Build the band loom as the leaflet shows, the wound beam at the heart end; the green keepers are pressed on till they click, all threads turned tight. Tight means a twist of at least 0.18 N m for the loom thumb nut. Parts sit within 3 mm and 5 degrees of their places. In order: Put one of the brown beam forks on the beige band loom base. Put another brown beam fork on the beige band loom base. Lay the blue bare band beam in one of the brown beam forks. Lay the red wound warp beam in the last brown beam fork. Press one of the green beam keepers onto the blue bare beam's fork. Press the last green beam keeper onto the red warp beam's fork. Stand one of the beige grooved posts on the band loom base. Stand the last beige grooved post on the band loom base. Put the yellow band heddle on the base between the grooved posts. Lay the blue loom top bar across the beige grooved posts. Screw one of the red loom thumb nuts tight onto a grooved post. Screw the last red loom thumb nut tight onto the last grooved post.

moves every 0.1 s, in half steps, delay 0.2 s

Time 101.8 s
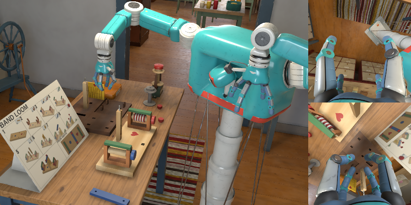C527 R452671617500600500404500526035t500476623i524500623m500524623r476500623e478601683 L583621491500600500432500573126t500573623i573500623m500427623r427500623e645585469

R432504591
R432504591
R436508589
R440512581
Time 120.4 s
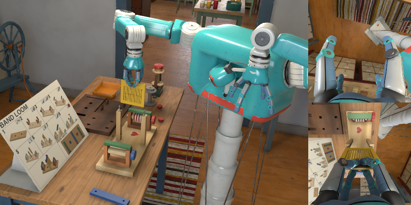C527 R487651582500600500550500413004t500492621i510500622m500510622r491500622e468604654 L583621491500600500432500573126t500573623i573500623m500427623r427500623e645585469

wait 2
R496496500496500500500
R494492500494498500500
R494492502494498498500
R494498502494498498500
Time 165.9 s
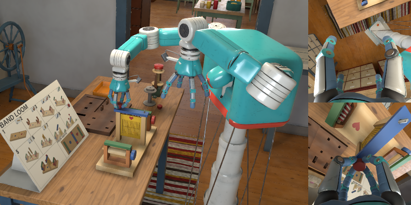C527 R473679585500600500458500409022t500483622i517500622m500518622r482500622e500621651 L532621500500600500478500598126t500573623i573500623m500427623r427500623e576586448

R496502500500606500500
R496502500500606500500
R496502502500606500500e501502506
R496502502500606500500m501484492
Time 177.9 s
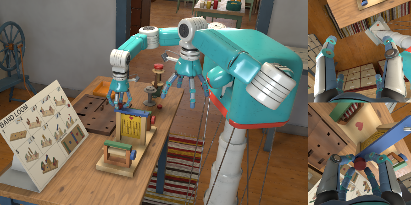C527 R473679585500600500493500400036t500476623i525500623m500525623r475500623e500621651 L532621500500600500478500598126t500573623i573500623m500427623r427500623e576586448

R496500500500396498500
R496498500502394498500
R496500500502394500500
R496500500500396500500
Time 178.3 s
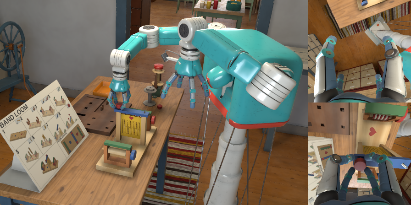C527 R473679585500600500566500424036t500476623i525500623m500525623r475500623e499620651 L532621500500600500478500598126t500573623i573500623m500427623r427500623e576586448

R498500502500394500500e499488506
R498500502500394500500
R496498500500396500500
R496498500500396498500
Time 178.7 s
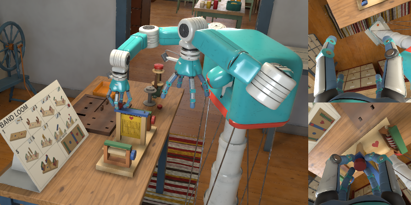C527 R473679585500600500600500494036t500476623i525500623m500525623r475500623e499619651 L532621500500600500478500598126t500573623i573500623m500427623r427500623e576586448

R496500500500394498500
R498500502500402500500
R498500502500438500500
R496498502500478500500
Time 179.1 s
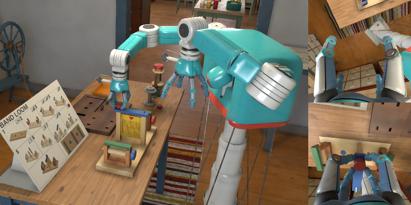C527 R473679585501600500575500567036t500476623i525500623m500525623r475500623e499619651 L532621500500600500478500598126t500573623i573500623m500427623r427500623e576586448

hold
hold
R496500500t500504500i496500500m500495500r505500500
hold
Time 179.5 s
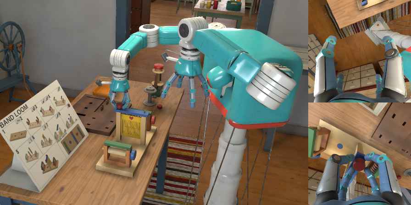C527 R473679585500600500553500585036t500476623i525500623m500525623r475500623e499619651 L532621500500600500478500598126t500573623i573500623m500427623r427500623e576586448

Rt500504500r505500500
Rt500504500i496500500m500496500r504500500
Rt500503499i495500499m500494498r506500498
Rt500512494i482500491m500481490r519500490
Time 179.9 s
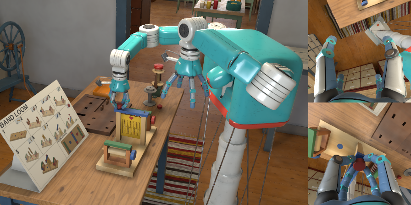C527 R473679585500600500554500584028t500479623i521500623m500521623r479500623e499619651 L532621500500600500478500598126t500573623i573500623m500427623r427500623e576586448

Rt500519489i473500483m500471482r529500482
Rt500517491i477500486m500475485r525500485
R498498500500512500500t500515491i479500487m500477486r523500486
R498498500500534500500t500514492i479500488m500478487
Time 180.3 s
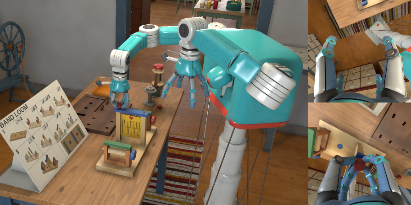C527 R473679585500600500554500584023t500482622i518500622m500518622r482500622e499619651 L532621500500600500478500598126t500573623i573500623m500427623r427500623e576586448

R496500500500560500500r522500487e501492506
R496502502500586500500t500515492i478500487m500477486r523500486
R496502502500600500500t500516491i477500486m500476485r524500485
R496502500498606500500
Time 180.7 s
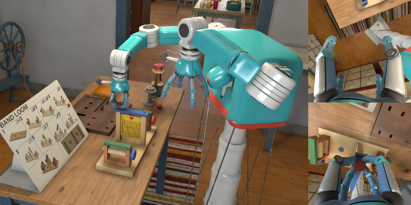C527 R473679585500600500568500573022t500482621i518500621m500518622r482500622e499619651 L532621500500600500478500598126t500573623i573500623m500427623r427500623e576586448

R496502500498606500500
R496502502500606500500
R498502502500606500500e501500506
R496502500500606500500t500519489i473500483m500472482r528500482
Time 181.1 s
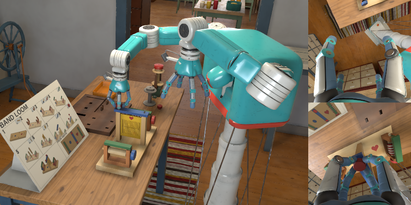C527 R473679585500600500600500498022t500482621i518500621m500517622r483500622e499620651 L532621500500600500478500598126t500573623i573500623m500427623r427500623e576586448

R496500500500606500500t500522486i470500479m500469478r531500478
R496500500498606500500t500519489i473500483m500472482r528500482e501502508
R496500502498604500500t500518489i475500484m500474483r526500483
R496500502500606500500t500516491i477500486m500476485r524500485
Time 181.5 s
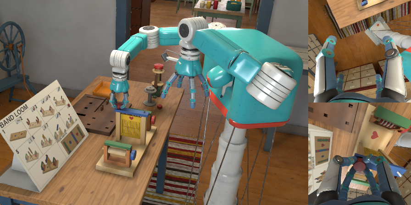C527 R473679585500600501568500427021t500482621i517500621m500517621r483500622e500621651 L532621500500600500478500598126t500573623i573500623m500427623r427500623e576586448

R498500500500606500500e501500506
R496500500498606500500
R496500500498606500500
R496500502500606500500
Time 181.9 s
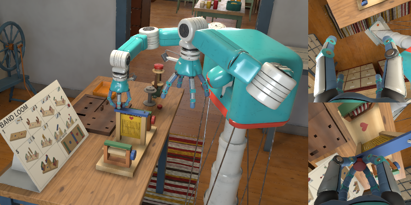C527 R473679585500600500506500400021t500482621i517500621m500517621r483500622e500621651 L532621500500600500478500598126t500573623i573500623m500427623r427500623e576586448

R496500502500606500500e501500506
R496500500500606500500
R496500500498606500500
R498500500498606500500
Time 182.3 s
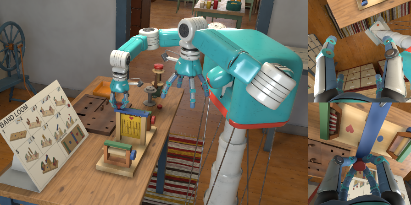C527 R473679585500600500426500433021t500482621i517500621m500517621r483500622e500622651 L532621500500600500478500598126t500573623i573500623m500427623r427500623e576586448

R498500502500606500500e501502506
R496500500500606500500
R496500500500606500500
R496500502500604500500
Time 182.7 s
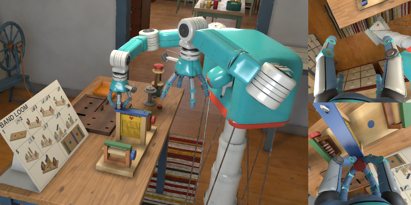C527 R473679585500600500400500506021t500482621i517500621m500517621r483500622e500624651 L532621500500600500478500598126t500573623i573500623m500427623r427500623e576586448

R496500502500606500500
R496500500500606500500e500502504
R496500500500606502500
R496500502500606502500
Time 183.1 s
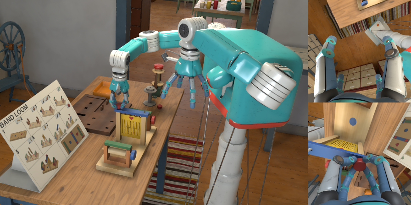C527 R473679585501600500434500575021t500482621i517500621m500517622r483500622e500626651 L532621500500600500478500598126t500573623i573500623m500427623r427500623e576586448

R498500502498582500500
R498500500500540500500
R496500500500510500500
hold
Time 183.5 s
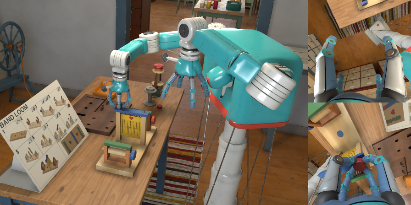C527 R473679585500600500501500600021t500482621i517500621m500517621r483500622e500627651 L532621500500600500478500598126t500573623i573500623m500427623r427500623e576586448

hold
Rt500509496i487499494m500487494r513499494
R496500502500498500500t500501500i499500500m500499500r501500500
Rt500498500i501500500m500501500r499500500
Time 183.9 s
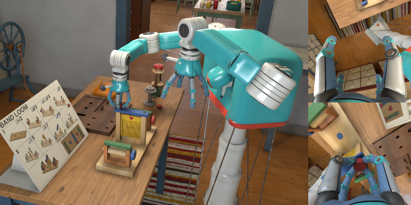C527 R473679585500600500506500600021t500482621i517500621m500517621r483500622e500627651 L532621500500600500478500598126t500573623i573500623m500427623r427500623e576586448

R496500500500494500500t500497500i502500500m500502500r498500500
R496500500500474500500i502500499m500502499r498500499
R496498500500452500500i502500500
R498498502500426500500e496486504
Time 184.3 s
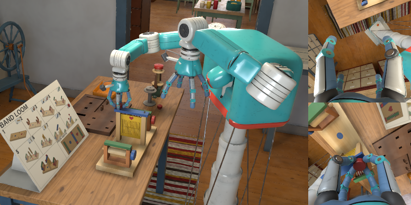C527 R473679585500600500503500600026t500480622i520500622m500519622r480500622e500627651 L532621500500600500478500598126t500573623i573500623m500427623r427500623e576586448

R498498502502404500500
R496498500502394498500m500502500r498500500
R496498500500392498500t500498501i502500501m500503501r497500501
R496498500500392500500t500497501i503500501m500503501
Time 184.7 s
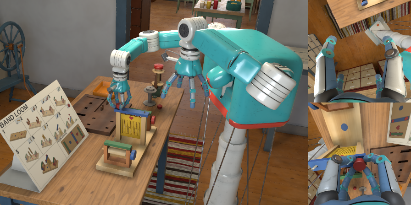C527 R473679585500600500461500592029t500479622i521500622m500521621r479500622e500625651 L532621500500600500478500598126t500573623i573500623m500427623r427500623e576586448

R496500502500390500500t500497501i503500501m500503501r497500501
R498500500500392498500m500502501r498500501e499488506
R498498500500392498500
R496498500500392500500t500499500
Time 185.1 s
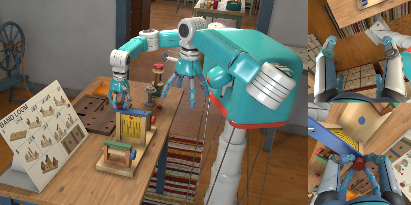C527 R473679585500600500403500525034t500476623i523500623m500524622r476500622e500624651 L532621500500600500478500598126t500573623i573500623m500427623r427500623e576586448

R496500502500392500500i501500500
R496500502502392500500
R496500500502392500500e501488506
R498500500500392500500
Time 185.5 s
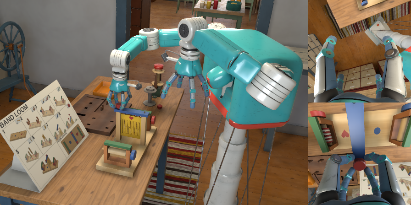C527 R473679585500600500415500447036t500475623i524500623m500525623r475500623e500623651 L532621500500600500478500598126t500573623i573500623m500427623r427500623e576586448

R496498500500392498500
R496500502502392498500
R496498500500392500500
R498498500500390500500
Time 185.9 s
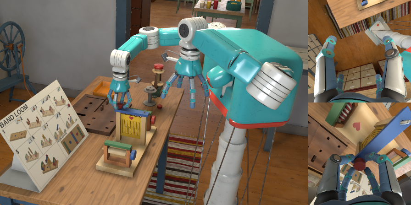C527 R473679585500600500480500402036t500475623i525500623m500525623r475500623e500621651 L532621500500600500478500598126t500573623i573500623m500427623r427500623e576586448

R498498500500392500500e499486506
R496500500500392500500
R496500500500392500500
R496500502502392500500
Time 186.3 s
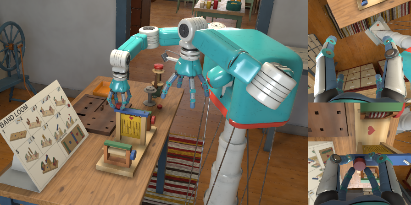C527 R473679585500600500557500418036t500475623i525500623m500525623r475500623e499620651 L532621500500600500478500598126t500573623i573500623m500427623r427500623e576586448

R496500502502392500500
R496500500500392498500
R496498500500400498500
R498498502500436500500
